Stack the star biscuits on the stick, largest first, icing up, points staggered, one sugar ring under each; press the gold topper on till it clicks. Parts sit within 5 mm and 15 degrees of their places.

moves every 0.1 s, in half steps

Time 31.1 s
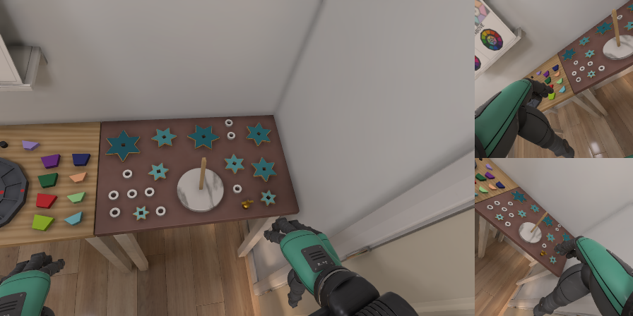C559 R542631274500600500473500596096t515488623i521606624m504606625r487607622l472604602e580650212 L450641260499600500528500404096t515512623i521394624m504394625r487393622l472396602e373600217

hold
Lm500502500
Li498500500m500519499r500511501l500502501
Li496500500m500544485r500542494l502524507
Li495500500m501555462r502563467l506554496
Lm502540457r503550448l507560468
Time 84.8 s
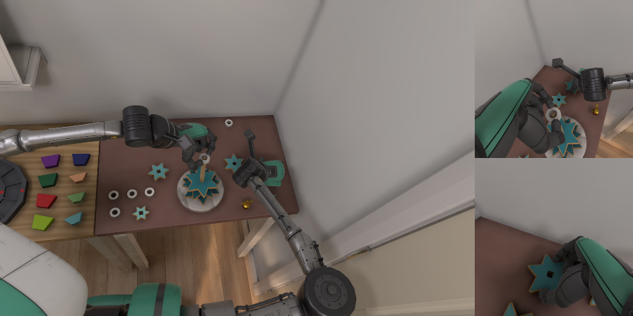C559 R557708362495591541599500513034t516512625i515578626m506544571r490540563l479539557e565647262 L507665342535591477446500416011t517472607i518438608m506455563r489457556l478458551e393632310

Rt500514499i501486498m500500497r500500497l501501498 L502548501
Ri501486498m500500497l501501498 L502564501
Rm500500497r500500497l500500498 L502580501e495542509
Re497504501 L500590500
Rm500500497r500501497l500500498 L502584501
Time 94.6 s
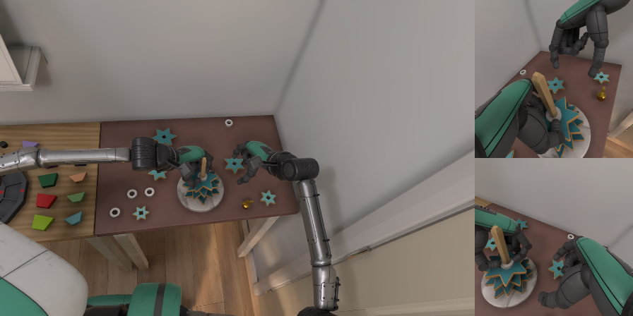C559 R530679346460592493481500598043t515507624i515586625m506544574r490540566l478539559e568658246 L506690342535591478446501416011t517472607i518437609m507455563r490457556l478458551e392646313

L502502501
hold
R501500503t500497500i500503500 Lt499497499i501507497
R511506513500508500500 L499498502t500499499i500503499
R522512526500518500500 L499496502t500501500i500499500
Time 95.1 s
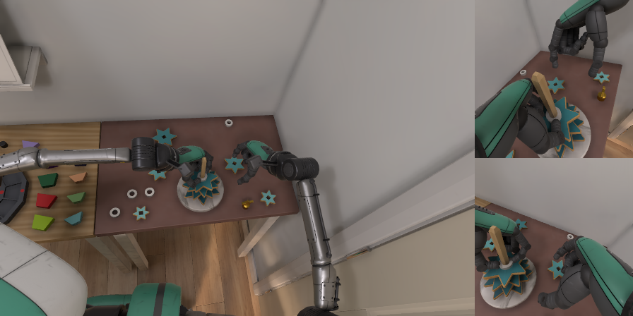C559 R530680347460592493482500598045t515506624i515588625m506544574r490540566l478539559e568658247 L506690342535591478446501416011t517472607i518437609m507455563r490457556l478458551e392646313

R533522542500530500500 L501494503t500501500
R536530553500540500500 L500492500t500502500i500498500
R523544548500540500500 L500490500t500502500i500497500
R505552535500536500500 L496486502t499505500i499493499m500500502r500501501l500501501
R498544524502528501500 L480478511t499504499i499495499m500501506r500501502
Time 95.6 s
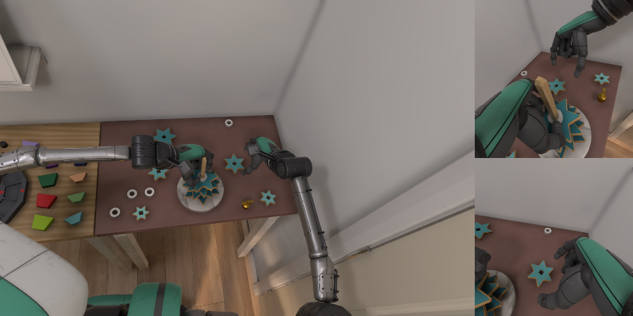C559 R537688358460591504512501599047t515504624i515589625m506544574r490540566l478539559e568655250 L506689342535591478446501416016t517475607i518433609m507455563r490457556l478459551e392645313

R497528514503520499500 L458472525t500501499r500502506l501502505
R497514505 L432476542m500500506r500501504
R497504501 L417482552m500500506r500503504
L428488546500500500500r500502503l500500502
L449494533r500501503
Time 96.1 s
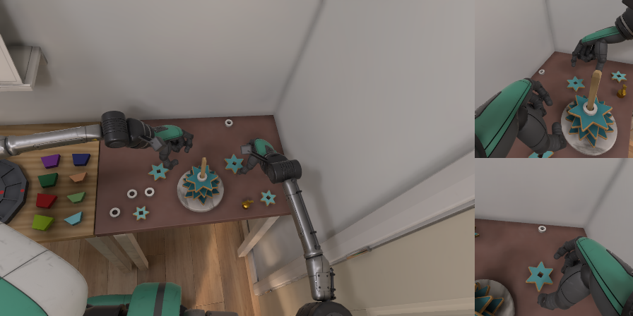C559 R537694361461591510523500597047t515504624i515589625m506544574r490540566l478539559e568655250 L490683353535591478446501416019t517477607i517429608m507456573r490461563l479461556e379644313

L475498516l500500502
L493498505r500500502
Lr500499502l500500502
hold
hold
Lt500502504i499497506
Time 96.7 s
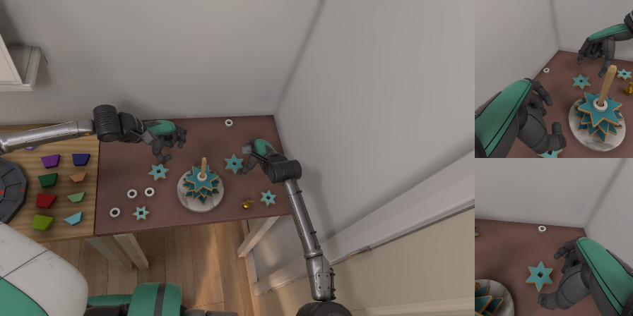C559 R537694361461591510523500597047t515504624i515589625m506544574r490540566l478539559e568655250 L486682355535591478446501416019t517477607i517429608m507456574r490460566l478461559e376645313

Lt501511513i498486514
Lt502523517i498473516
Lt498530511i500471508
Lt498523504i501483501
Lt498511499i501493498
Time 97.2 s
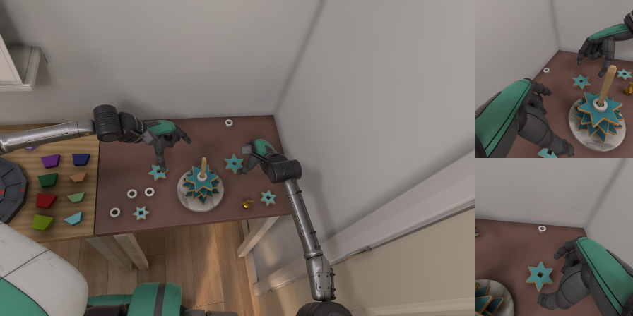C559 R537694361461591510523500597047t515504624i515589625m506544574r490540566l478539559e568655250 L486682355535591478446501416069t516510624i515395624m507456574r490460566l478461559e376645313

Lt499504499
hold
Li500497499
hold
hold
L491510516500486500500t500490501i500506501
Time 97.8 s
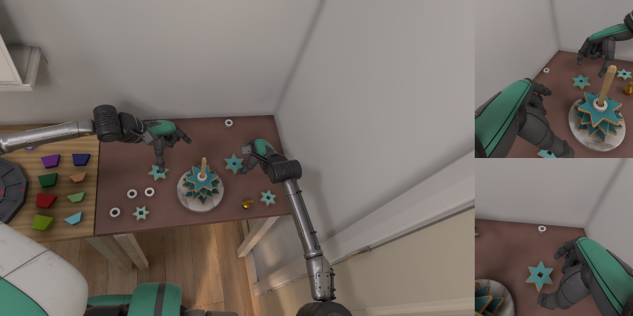C559 R537694361461591510523500597047t515504624i515589625m506544574r490540566l478539559e568655250 L486682355535591478446501416071t515512623i515396624m507456574r490460566l478461559e376645313

L483522534499472502500i500512501
L474536554499458502500t500492501
L468544567500448500500t500494500i500502499
L465550572500442500500t500492500i500499500
L464550574500440500500t500498500i500501500
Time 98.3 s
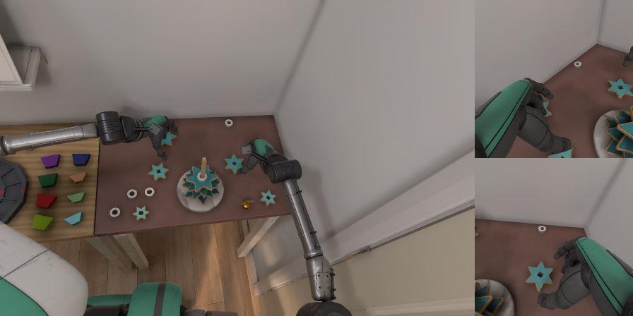C559 R537694361461591510523500597047t515504624i515589625m506544574r490540566l478539559e568655250 L479692370540591493482500402052t515498624i515406626m507456574r490460566l478461559e377645313

L469550570499442502500t500497500i500505500
L472550565499446502500t500501500i500501500
L479544548502460501500t500501500
L485536531502476501500
L492520514500488500500m500500501
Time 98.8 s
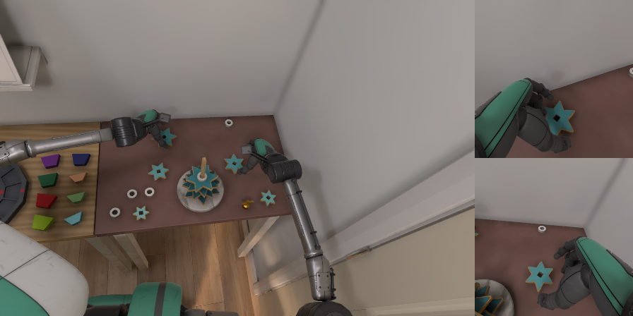C559 R537694361461591510523500597047t515504624i515589625m506544574r490540566l478539559e568655250 L473703386540591509522500402051t515498624i515408626m507456574r490460566l478461559e385649313

L498508503500496500500
L500500500
hold
hold
hold
L500518500500502500500t500494500i500504500
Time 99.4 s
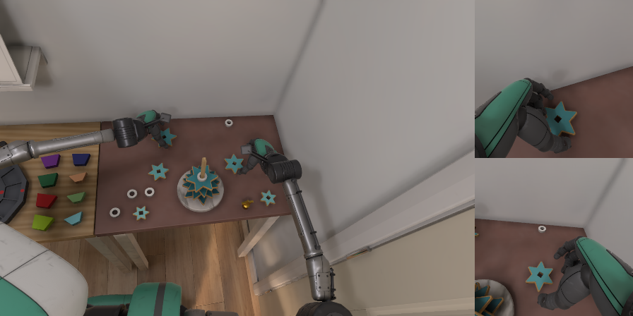C559 R537694361461591510523500597047t515504624i515589625m506544574r490540566l478539559e568655250 L472705386540591510524500403051t515498624i515408626m507456575r490460566l478461559e386650313

L501532503t500488500i500510500
L501528503500502500500t500488500i500510500
Lt500489500i500510500
L501510498t500492500i500511500
Lt500498500i500511500
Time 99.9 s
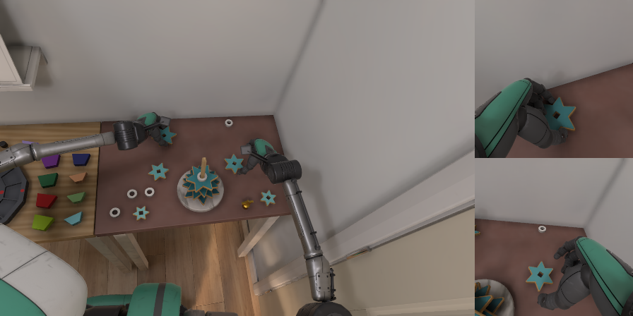C559 R537694361461591510523500597047t515504624i515589625m506544574r490540566l478539559e568655250 L472708387540591510523501403031t516483625i515418626m507456575r490460566l478461559e386652313

Lt499498500i499505500
Lt499502500
Li499505500
L500510496i500504500
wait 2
L502482497497502501500
L506452494497504501500
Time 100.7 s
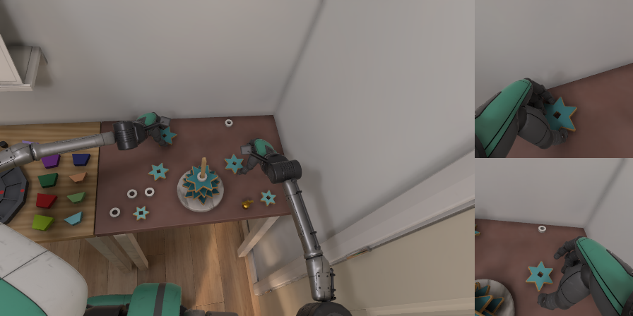C559 R537694361461591510523500597047t515504624i515589625m506544574r490540566l478539559e568656250 L472708387540591510522501403032t515484625i515419626m507456575r490460566l478461559e386651313

L514418483498514499500i500505500
L523402467498522499500t500496499i500505499m500500499
L528392459500526500500t501490499i501509498m500500497r500500498l501500499
L533390454500528500500t500496500i500501500m499500500r499500500l501500501
L534390453500530500500t500498500i500503500l501500500
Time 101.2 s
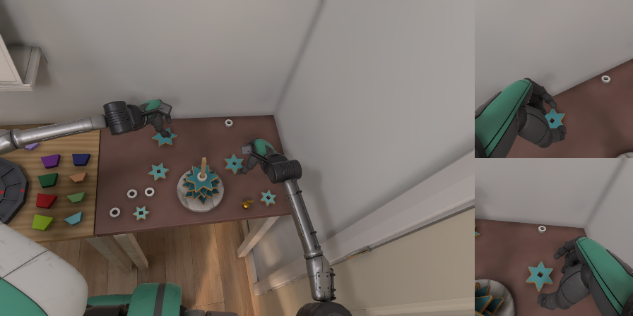C559 R537694361461591510523500597047t515504624i515589625m506544574r490540566l478539559e568655250 L478685380541591503506500400021t516479624i516429625m507456573r490460565l479461559e383640312

L534390453500530500500t499502501i499497501m500500502r500500501l500500501
L538396446500530500500
L545406438500528500500t500501500
L553434427500528500500
L559462421500526500500
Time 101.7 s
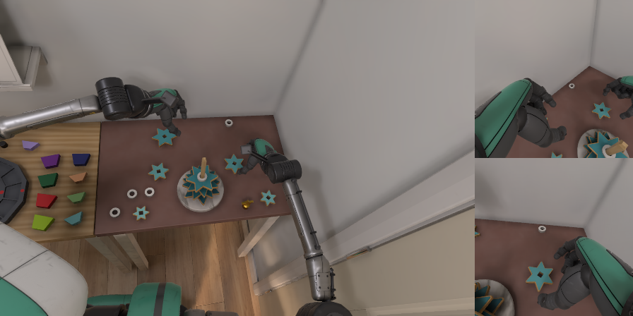C559 R537694361461591510523500597047t515504624i515589625m506544574r490540566l478539559e568655250 L491657362539592491477500403024t515480624i515426626m506456575r490460566l479461560e387631310

L552484429498520499500
L540494447498512499500
L520498472500506500500
L506498490
hold
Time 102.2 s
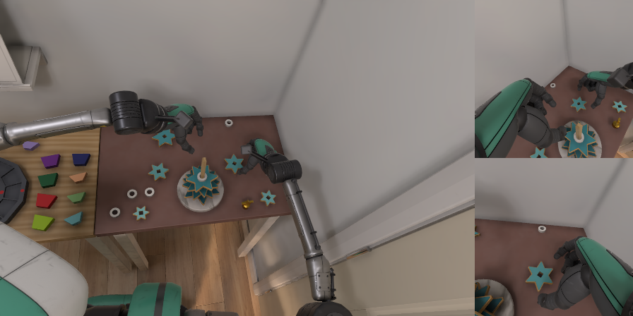C559 R537694361461591510523500597047t515504624i515589625m506544574r490540566l478539559e568655250 L499655350538592487467500406024t515480624i515426626m506456575r490460566l479461560e391629310

hold
L490518513500494500500t500502500i500498500
L479540529500486500500t500508500i500492500
L464564546498478499500t500513500i500487500
L455580559498472499500t500515500i500485500
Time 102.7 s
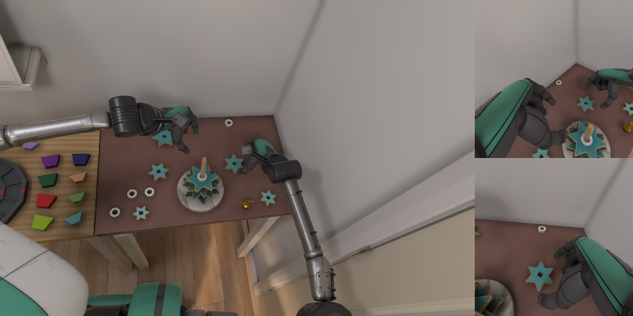C559 R537694361461591510523500597047t515504624i515589625m506544574r490540566l478539559e568655250 L496661354539592489474500404031t515485624i515421626m506456575r490460566l479461560e388632311

L451592566500470500500t500511500
L449596570500468500500
L449598570500466500500
L449596570500466500500
L451594566500468500500
